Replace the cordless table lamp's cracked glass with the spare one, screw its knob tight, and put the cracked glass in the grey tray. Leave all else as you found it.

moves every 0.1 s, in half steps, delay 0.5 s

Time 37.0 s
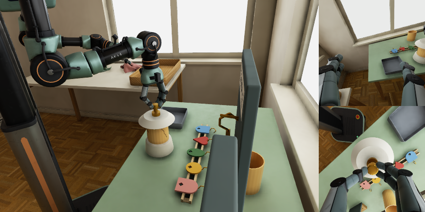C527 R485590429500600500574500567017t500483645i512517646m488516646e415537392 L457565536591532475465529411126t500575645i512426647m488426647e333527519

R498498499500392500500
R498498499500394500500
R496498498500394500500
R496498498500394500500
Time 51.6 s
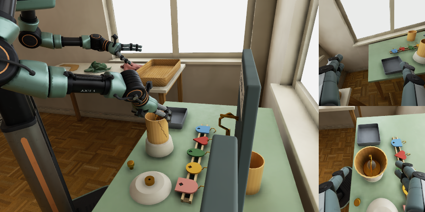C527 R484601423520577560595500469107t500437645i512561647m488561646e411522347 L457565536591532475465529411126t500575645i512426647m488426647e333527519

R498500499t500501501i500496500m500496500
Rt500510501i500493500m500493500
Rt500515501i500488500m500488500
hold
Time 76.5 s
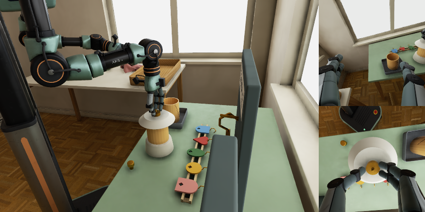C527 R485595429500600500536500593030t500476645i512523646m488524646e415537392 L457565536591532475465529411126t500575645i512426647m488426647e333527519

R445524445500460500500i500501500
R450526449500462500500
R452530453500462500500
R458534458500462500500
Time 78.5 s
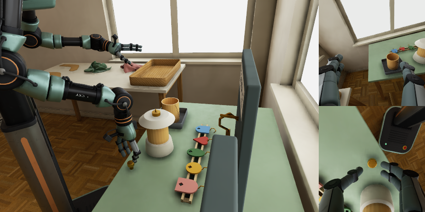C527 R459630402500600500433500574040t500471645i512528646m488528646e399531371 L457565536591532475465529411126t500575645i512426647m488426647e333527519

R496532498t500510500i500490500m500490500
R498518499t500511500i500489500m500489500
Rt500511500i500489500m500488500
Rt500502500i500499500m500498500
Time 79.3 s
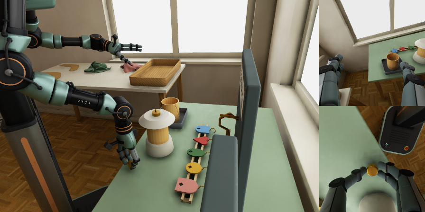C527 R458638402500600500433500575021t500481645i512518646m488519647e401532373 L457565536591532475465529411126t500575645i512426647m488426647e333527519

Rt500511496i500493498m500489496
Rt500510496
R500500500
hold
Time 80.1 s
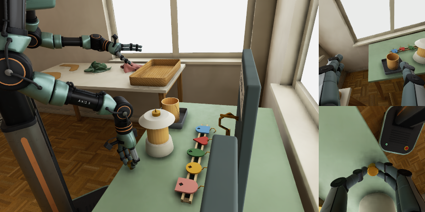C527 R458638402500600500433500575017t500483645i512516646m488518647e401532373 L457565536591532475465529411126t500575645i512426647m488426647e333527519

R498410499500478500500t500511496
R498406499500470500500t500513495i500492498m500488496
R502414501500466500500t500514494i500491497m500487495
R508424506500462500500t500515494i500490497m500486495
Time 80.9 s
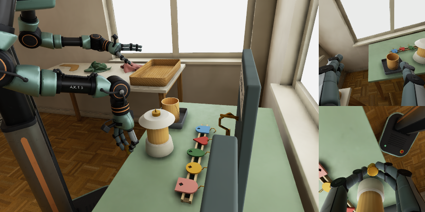C527 R458617402500600500422500562017t500483645i512516646m488518646e395528367 L456565536591532475465529411126t500575645i512426647m488426647e333527519

R542454542499462502500
R548456547500462500500
R550462548500464500500
R552462552500462500500
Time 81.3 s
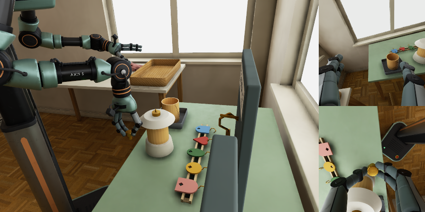C527 R462603406501600500407501538017t500483645i512516646m488518646e395527365 L457565536591532475465529411126t500575645i512426647m488426647e333527519

R550464551500462500500
R550466548500464500500
R547470544500466500500
R533484533500476500500
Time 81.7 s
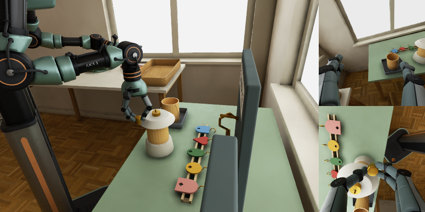C527 R471594415500600500401500511017t500483645i512516646m488518646e401532374 L457565536591532475465529411126t500575645i512426647m488426647e333527519

R519500519501486498500
R508504506501494498500
hold
hold
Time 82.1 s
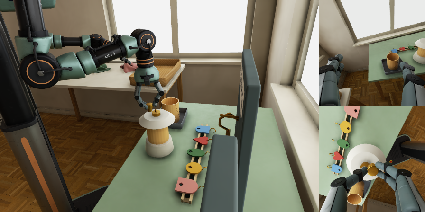C527 R482587426500600500401500484017t500483645i512516646m488518646e411537387 L457565536591532475465529411126t500575645i512426647m488426647e333527519

hold
hold
hold
hold
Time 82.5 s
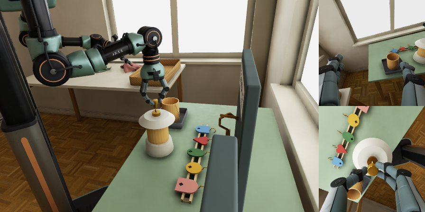C527 R486586430500600500403500475017t500483645i512516646m488518646e416537393 L457565536591532475465529411126t500575645i512426647m488426647e333527519

R497498496
hold
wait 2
R498500499
R498502499
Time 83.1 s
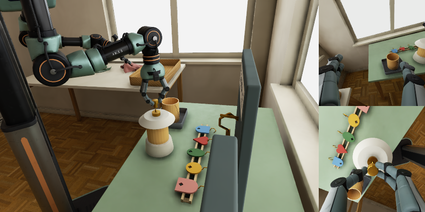C527 R486586430500600500403500475017t500483645i512516646m488518646e416537393 L457565536591532475465529411126t500575645i512426647m488426647e333527519

R496506498
R497508496
R499510497
R498510499
R498510499
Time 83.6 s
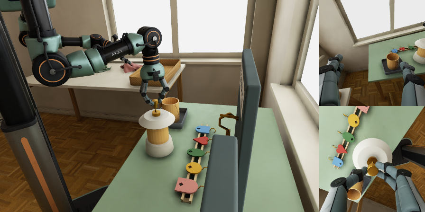C527 R486587429501600500403500475017t500483645i512516646m488518646e416537393 L457565536591532475465529411126t500575645i512426647m488426647e333527519

R498508499
R498508499
R498506499
R498498499
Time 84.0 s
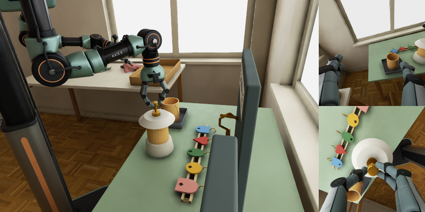C527 R486589429500600500403500475017t500483645i512516646m488518646e416537393 L457565536591532475465529411126t500575645i512426647m488426647e333527519

hold
hold
hold
hold
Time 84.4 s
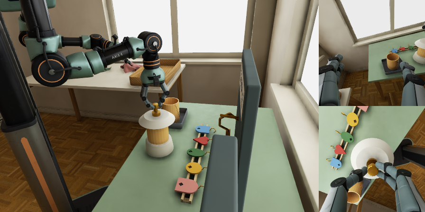C527 R486590429501600500403500475017t500483645i512516646m488517646e415537393 L457565536591532475465529411126t500575645i512426647m488426647e333527519

hold
R498500499502512501500
R498502499502532501500
R498502499500564500500
R498500499500594500500
R498500499500610500500
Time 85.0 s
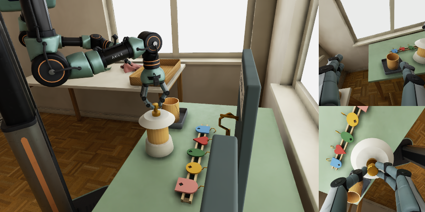C527 R486590429500600500403500475017t500483645i512516646m488517646e416537392 L457565536591532475465529411126t500575645i512426647m488426647e333527519

R498502499500614500500
R498500499500616500500
R498500499500614500500
R498500499500614500500
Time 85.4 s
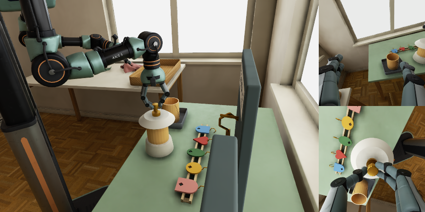C527 R486590429500600500400500498017t500483645i512516646m488517646e416537392 L457565536591532475465529411126t500575645i512426647m488426647e333527519

R498500499500616500500
R498500499500614500500
R501500498501612498500
R501500498501614498500
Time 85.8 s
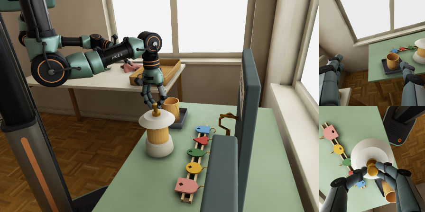C527 R486590429500600500429500571017t500483645i512516646m488517646e416537392 L457565536591532475465529411126t500575645i512426647m488426647e333527519

R501500498500614500500
R501500498500612500500
R501500498500614500500
R499500497500614500500
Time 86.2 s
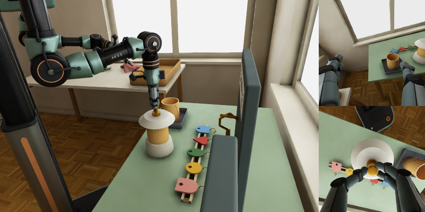C527 R485590429500600500503500600017t500483645i512516646m488517646e415537392 L457565536591532475465529411126t500575645i512426647m488426647e333527519

R499500497500614500500
R499500497500614500500
R499500497500614500500
R499500497500614500500
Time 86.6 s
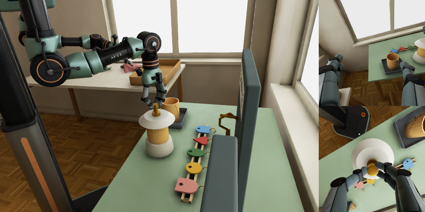C527 R485590429500600500575500566017t500483645i512516646m488517646e415537392 L456565536591532475465529411126t500575645i512426647m488426647e333527519

R499500497500612500500
R499500497500610500500
R499500497500612500500
R499500497500614500500
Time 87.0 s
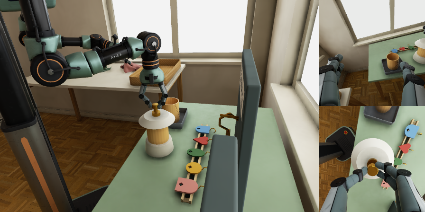C527 R485590430500600500600500491017t500483645i512516646m488517646e415537393 L457565536591532475465529411126t500575645i512426647m488426647e333527519

R499500497502614501500
R499500497502612501500
R499500497500614500500
R499500497500614500500
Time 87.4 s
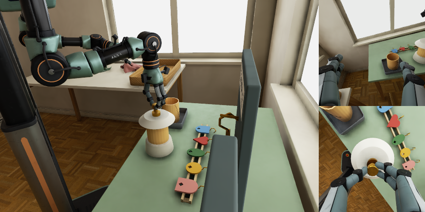C527 R485590430500600500562500421017t500483645i512516646m488517646e415537393 L457565536591532475465529411126t500575645i512426647m488426647e333527519

R499500497500604500500t500512495i500494498m500490496
R498500499500564500500t500504499i500498500m500496499
R498500499t500499500i500501500m500501500
R496500498t500498500i500502500m500502500
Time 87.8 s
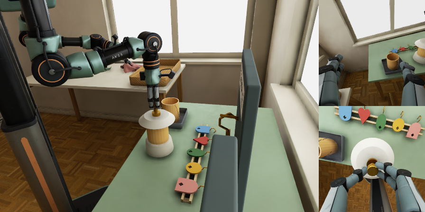C527 R486591430500600500484500401017t500483645i512516646m488517646e415537393 L457565536591532475465529411126t500575645i512426647m488426647e333527519

R497500496502490501500t500497500i500503500m500503500
R496498498500452500500t500496500i500504500m500504500
R496498498500412500500i500504500
R498498499500388500500
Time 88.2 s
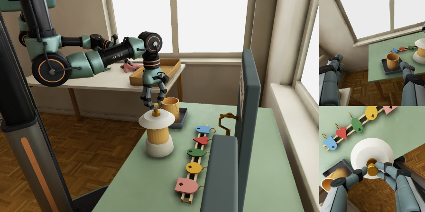C527 R486591429500600500425500433017t500482645i512516646m488518646e416537393 L457565536591532475465529411126t500575645i512426647m488426647e333527519

R498498499501386498500t500499500i500502500
R498498499501386498500t500499500i500502500m500501500
R496498498500386500500
R497498496500386500500
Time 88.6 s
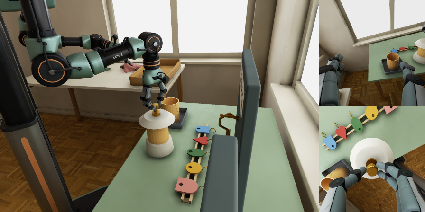C527 R486591429500600500434500425024t500478645i512519646m488520647e416537392 L457565536591532475465529411126t500575645i512426647m488426647e333527519

R497498496500386500500
R497500496500386500500
R496500498500386500500i500501500
R497498496500386500500
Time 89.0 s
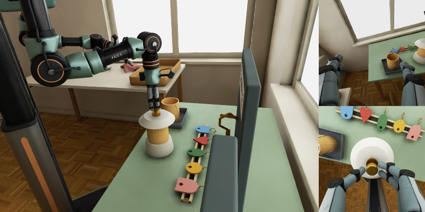C527 R485591429500600500510500400029t500476645i512522646m488523647e415537393 L457565536591532475465529411126t500575645i512426647m488426647e333527519

R499498497500386500500
R499498497500386500500
R499500497500384500500
R500498496500386500500
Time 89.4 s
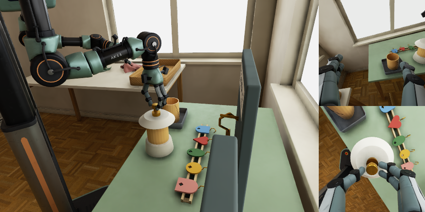C527 R485591429500600500580500440030t500476645i512523646m488523647e415537392 L457565536591532475465529411126t500575645i512426647m488426647e333527519

R500498496500386500500
R499498497500384500500
R499500497500384500500
R501500498500388500500
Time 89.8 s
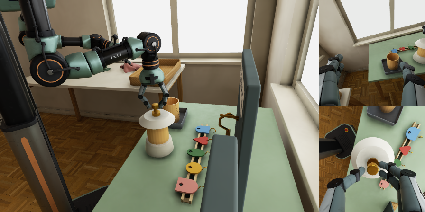C527 R485591429500600500598500518030t500476645i512524646m488523647e415537392 L457565536591532475465529411126t500575645i512426647m488426647e333527519

R501498498500386500500
R501498498500384500500
R500498500500386500500
R500498500500386500500
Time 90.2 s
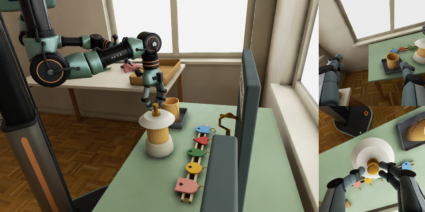C527 R485591429500600500552500585030t500476645i512524646m488523647e415537392 L457565536591532475465529411126t500575645i512426647m488426647e333527519

R498498499500386500500
R498500499500386500500
R500500500500386500500t500504500i500497500m500496500
R500498500500384500500t500511500i500489500m500489500
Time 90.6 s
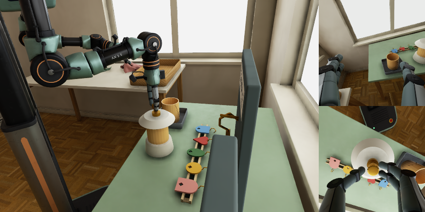C527 R486591429500600500472500596030t500476645i512524646m488523647e415537391 L457565536591532475465529411126t500575645i512426647m488426647e333527519

R498498499501394498500
R498498499501432498500t500504499i500497500m500497499
R498500499500474500500t500508496i500497498m500494497
Rt500514493i500493496m500489495
